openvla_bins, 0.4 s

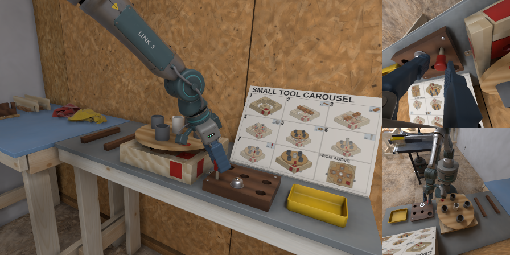R 76 92 682, 37 78 50, -31 -40 86, 36. Camera 1182, 4 -96 -28

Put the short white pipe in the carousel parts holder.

115 83 132 126 114 120 161
